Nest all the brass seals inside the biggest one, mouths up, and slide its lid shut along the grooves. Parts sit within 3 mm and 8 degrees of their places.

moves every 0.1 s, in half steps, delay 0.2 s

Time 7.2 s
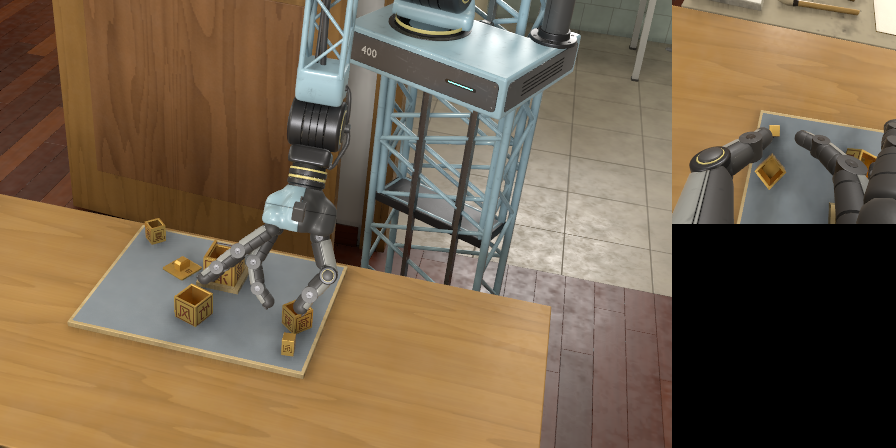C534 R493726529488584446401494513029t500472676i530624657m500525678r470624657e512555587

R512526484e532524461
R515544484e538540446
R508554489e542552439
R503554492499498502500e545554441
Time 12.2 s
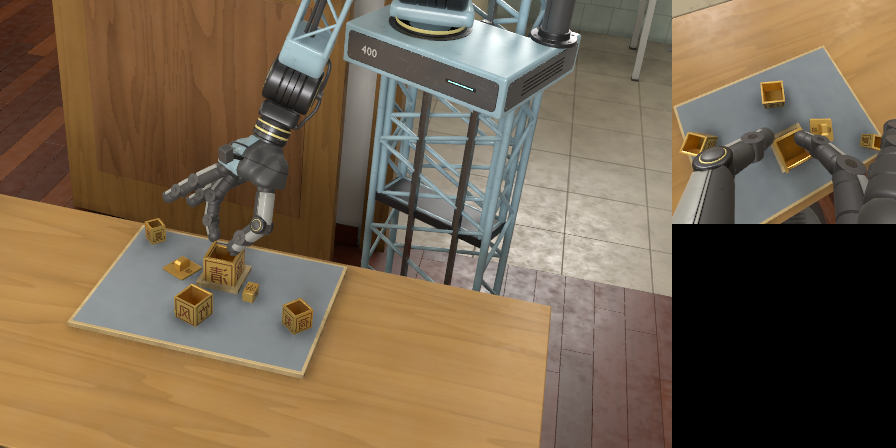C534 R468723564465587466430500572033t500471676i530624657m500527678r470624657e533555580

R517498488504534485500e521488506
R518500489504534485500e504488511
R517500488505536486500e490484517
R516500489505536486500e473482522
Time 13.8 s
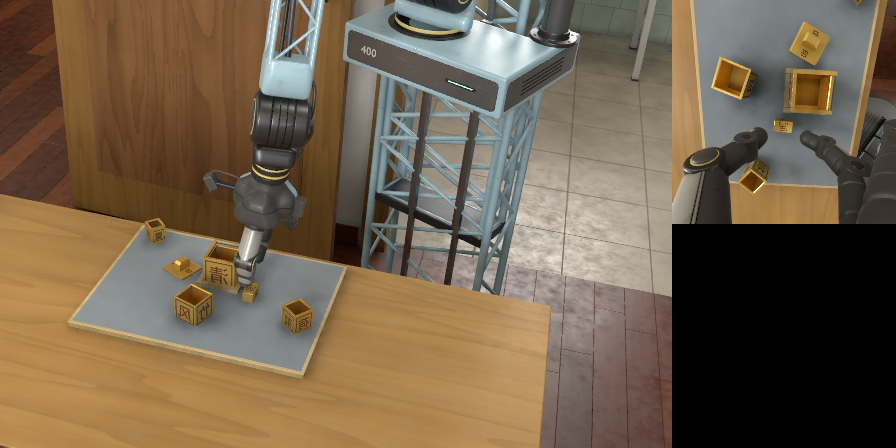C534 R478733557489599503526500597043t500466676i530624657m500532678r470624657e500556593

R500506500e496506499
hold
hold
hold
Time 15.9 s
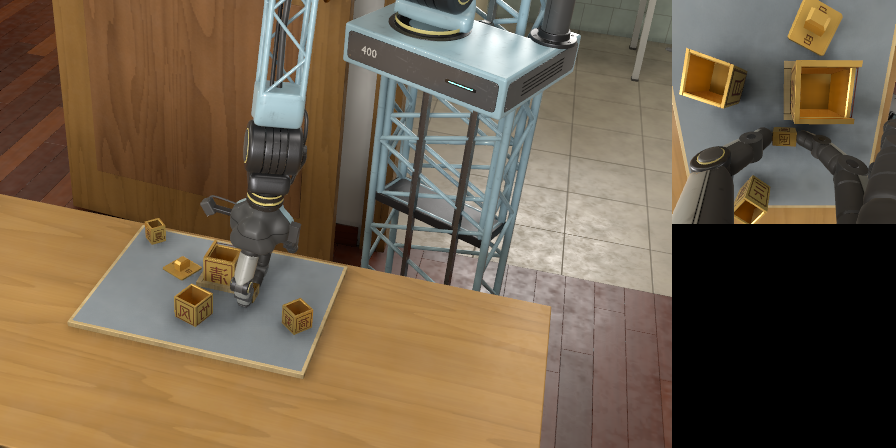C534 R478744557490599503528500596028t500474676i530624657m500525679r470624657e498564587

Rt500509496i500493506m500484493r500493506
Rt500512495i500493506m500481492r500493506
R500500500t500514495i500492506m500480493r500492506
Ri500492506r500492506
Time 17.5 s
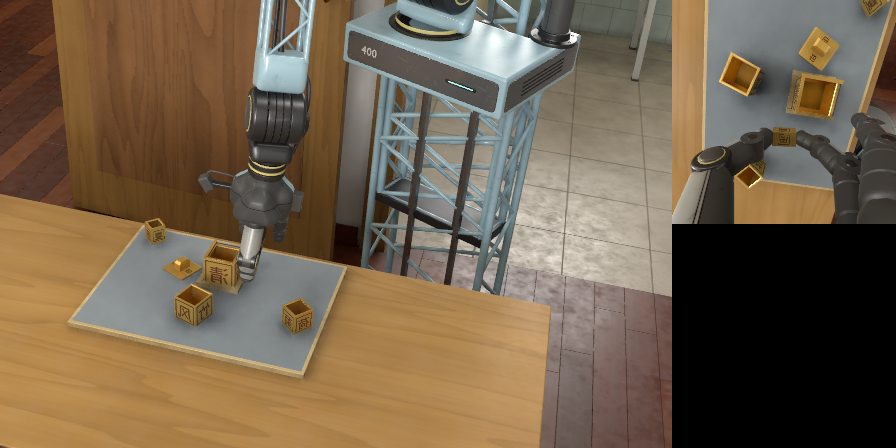C534 R477728557489599500505500600026t500474675i530595676m500524677r470595676e496553601

R468488496500462500500e458502536
R465496496500462500500e456508532
R464500498498462499500e456512532
R464500498498462499500e455514533
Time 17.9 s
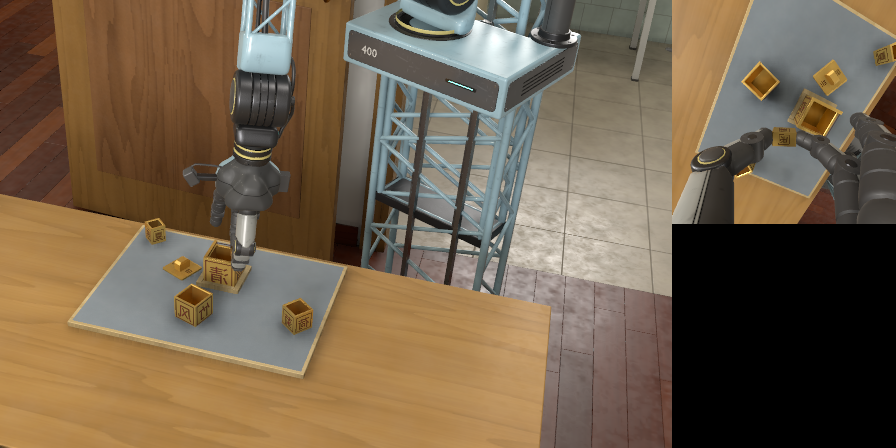C534 R470724556489599497476500597026t500474675i530595676m500524677r470595676e488552609

R462500497500462500500
R464500495500462500500
R465500496498462499500
R464498498498462499500
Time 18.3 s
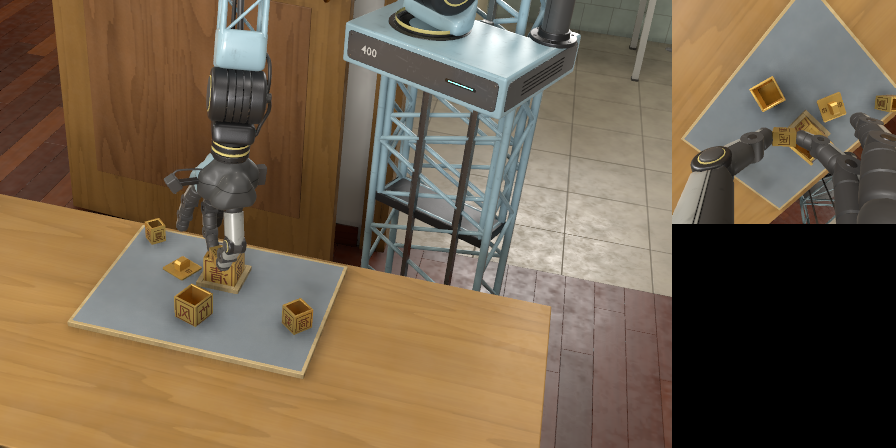C534 R462724555491599495449500586026t500474675i530595676m500524677r470595676e478555616

R464498498498464499500
R464500495497464500500
R465500496499462502500e463522532
R465500496500462500500e462524534
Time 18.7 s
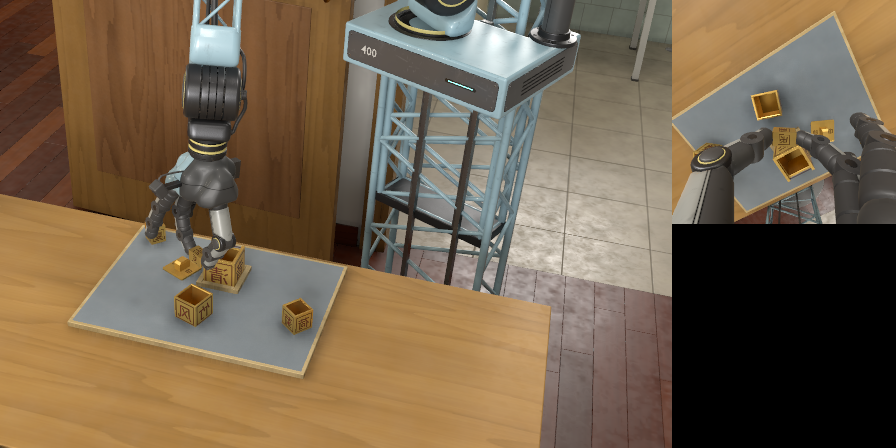C534 R454724555493599492427501568026t500474675i530595676m500524677r470595676e467560625

R465500496500462500500
R462500497498462499500
R462498497498462499500
R462500497499462502500
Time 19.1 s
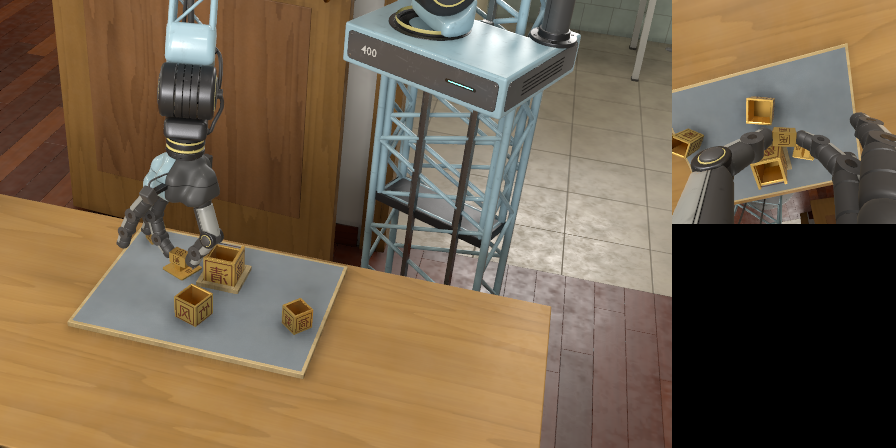C534 R446724554496599490410501544026t500474675i530595676m500524677r470595676e458566633

R465500496499462502500
R465500496500462500500
R465500496498462499500
R464500495498462499500e472536527
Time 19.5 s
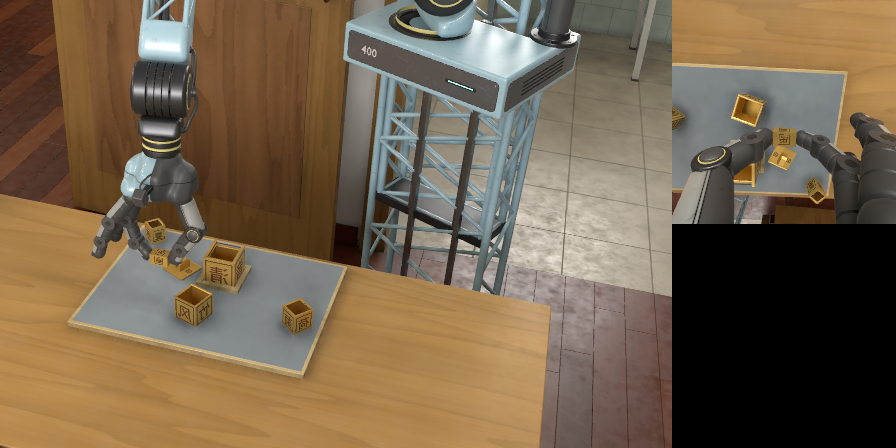C534 R439724553498599489401500517026t500474675i530595676m500524677r470595676e450573642

R464502495500462500500e476534522
R465510496499462502500e471544521
R465518496499462502500
R465526496500464500500
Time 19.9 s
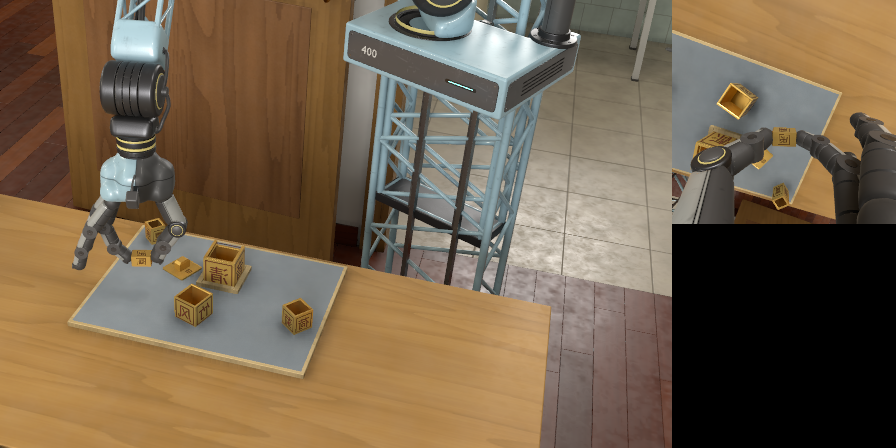C534 R431725552502599489401500487026t500474675i530595676m500524677r470595676e444582647

R469530494500464500500
R475532496499462502500
R484532498499462502500
R493532500500464500500
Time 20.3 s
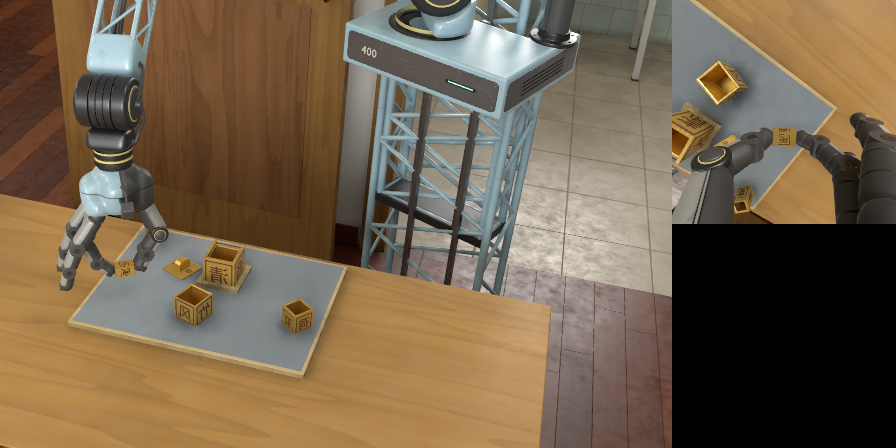C534 R424732551505599490408500460026t500474675i530595676m500524677r470595676e438594650

R498532499500466500500
R501530498499474502500
R502528501499484502500e495520494
R500520500e498512493
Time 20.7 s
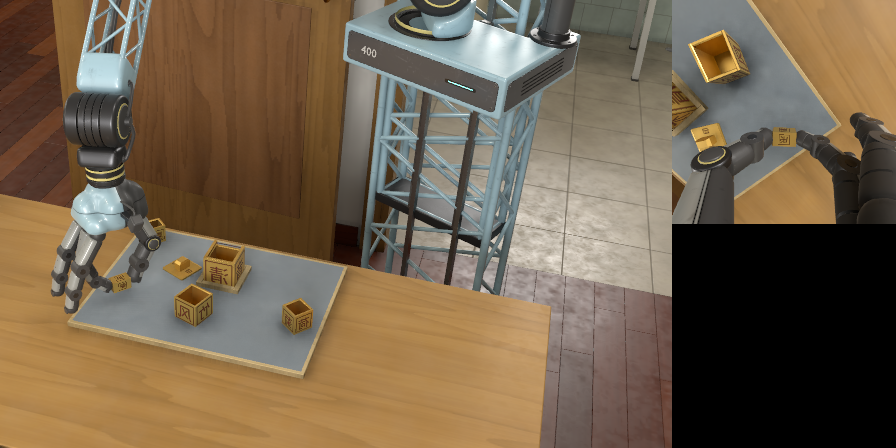C534 R423739551507599491421500439026t500474675i530595676m500524677r470595676e435603651

R500512500500498500500e498508496
R500510500e499506494
R500510500
R500510500
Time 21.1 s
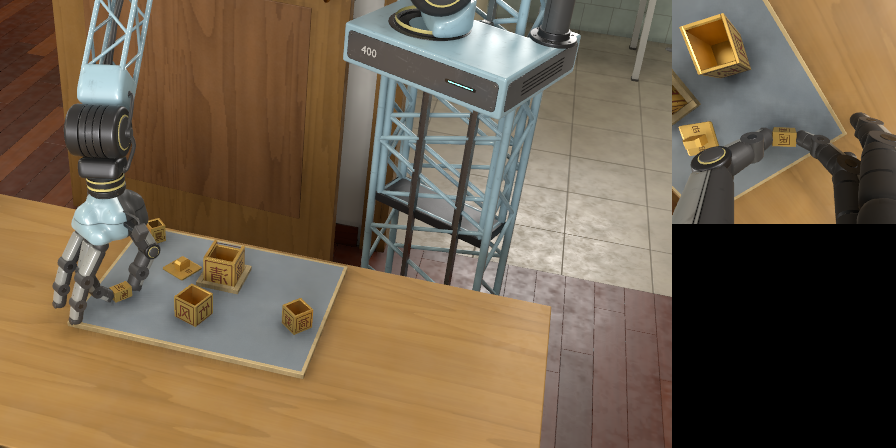C534 R423742551507599491423500436026t500474675i530595676m500524677r470595676e434605649

R502506501
hold
hold
R500502500
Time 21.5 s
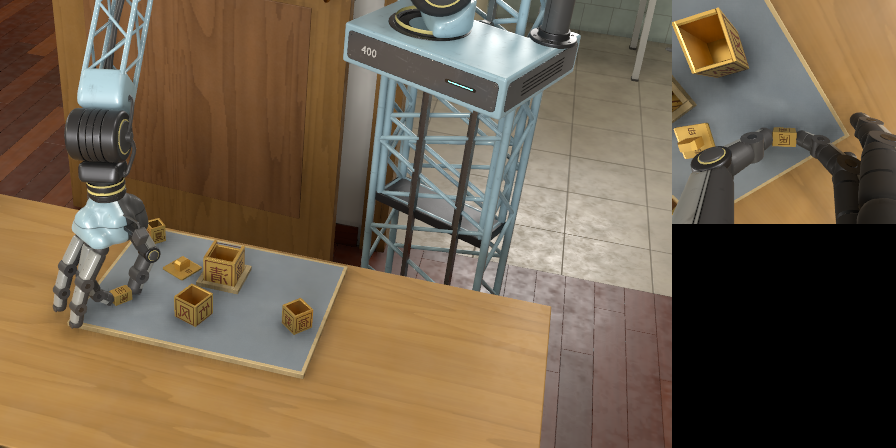C534 R423744551507599491423500436026t500474675i530595676m500524677r470595676e434606649

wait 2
Rt500507498m500490497
Rt500501500m500499500
Rt500499500m500501500
Rt500499500
Rt500499500m500501500
Rt500498500
Rt500495500m500504500
Rt500494500
Rt500494500m500504500
Rt500495500m500504500
hold
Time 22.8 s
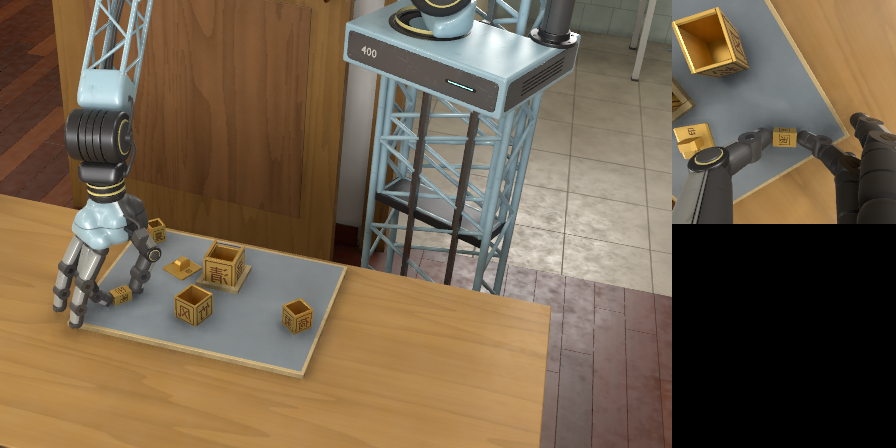C534 R423744551507599491423500436035t500470675i530595676m500528677r470595676e434606649

hold
R500498500t500497501i500528482r500528482
R500494500t500503500i500527483m500494499r500527483
R500484500t500509499i500517490m500486497r500517490
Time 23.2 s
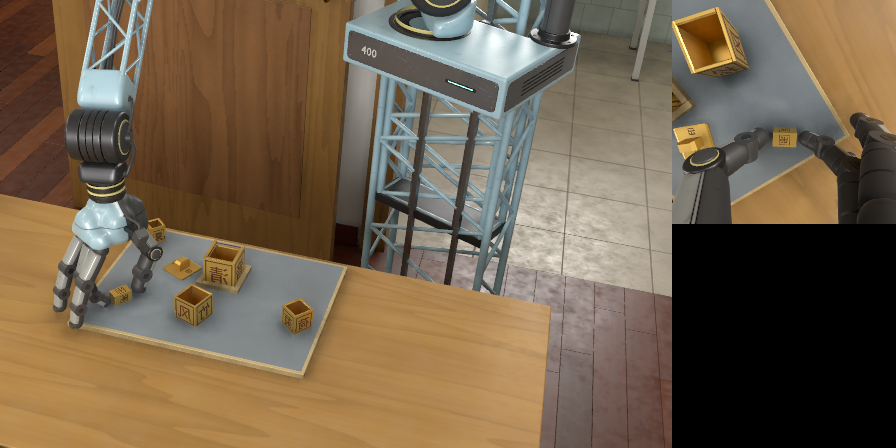C534 R423744551507599491423500436041t500467675i530599674m500531677r470599674e434606649

R500472500t500514496i500495503m500480494r500495503
R500468500501502498500t500499500i500505495m500502501r500505495
R500470500503508500500t500494501i500508493m500512503r500508493
R500478500507516500500m500514504
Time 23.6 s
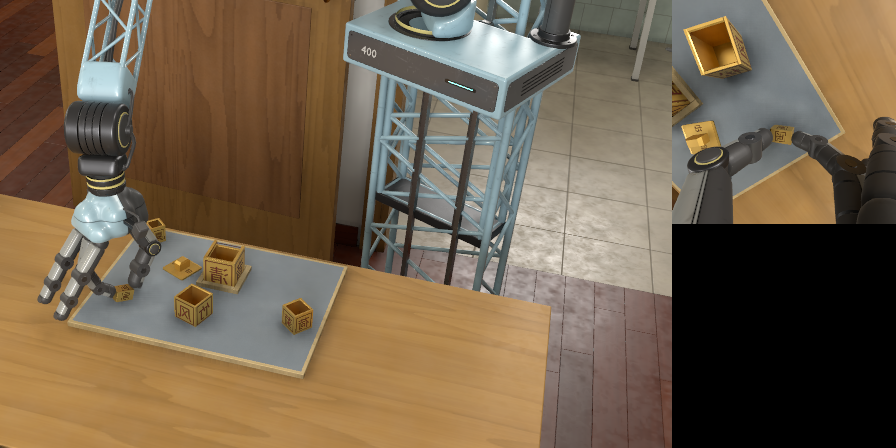C534 R423739551507599491423500437018t500475673i530614666m500517674r470614666e435603650

R501488498512524501500
R500496497512530501500t500498501
R498498496514534501500
R497500498514536501500
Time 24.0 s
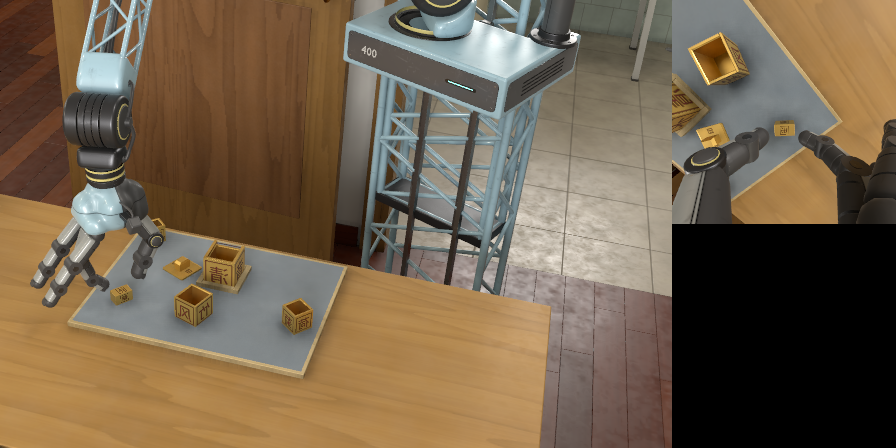C534 R423736551506600497413503451040t500467675i530625657m500530678r470625657e437599646

R499500494514534501500
R498500496514534501500
R498498496514536501500e514496455
R498500496514536501500
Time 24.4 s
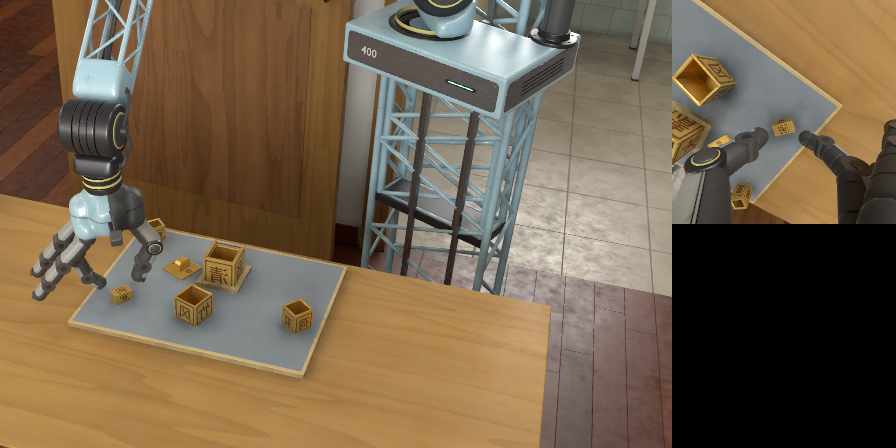C534 R423736550506600506403507476040t500467676i530625657m500530678r470625657e439598637

R498500496516534502500
R497502498514534501500
R496500495514534501500
R497500498514534501500
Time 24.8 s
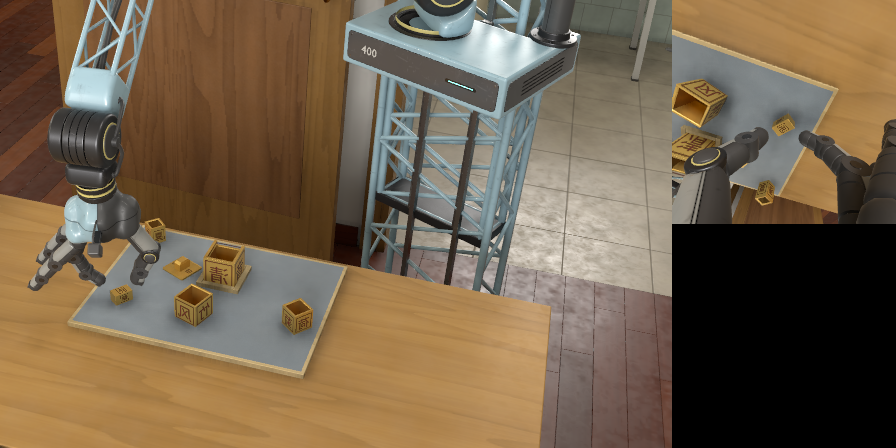C534 R422736549508599515400508504040t500467676i530625657m500530678r470625657e442599629

R498500496514534501500
R497500498514534501500
R495500496514536501500
R496500495514536501500
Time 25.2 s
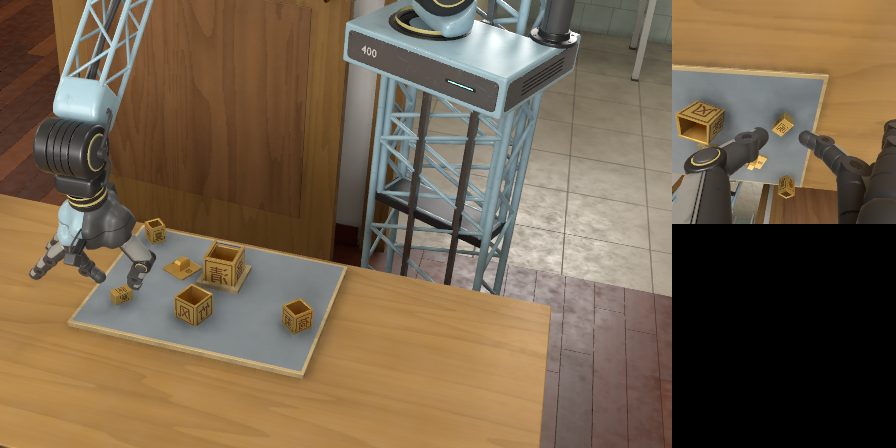C534 R421736549513596523406505534040t500467676i530625657m500530678r470625657e443602623

R497500498514534501500
R498502499514534501500
R498500499514534501500e509516472
R497500498514534501500
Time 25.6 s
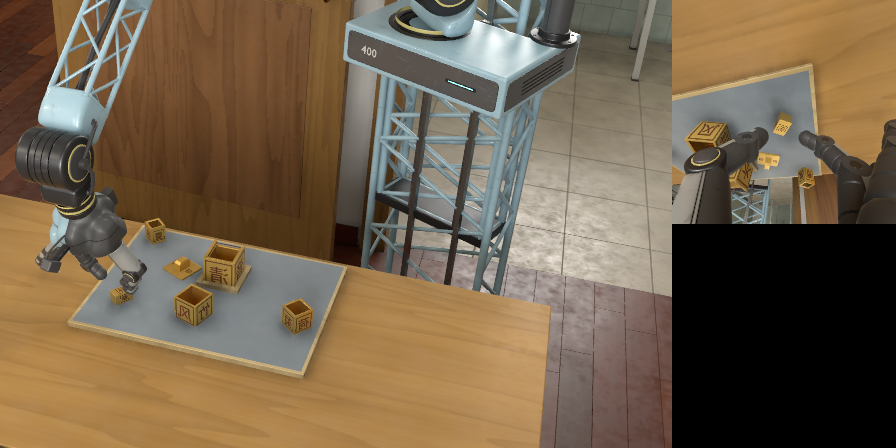C534 R421736549519594528417500555040t500467676i530625657m500530678r470625657e444606618

R500500497514532501500
R497500500512528501500
R500500500507518500500
R500500500504510501500
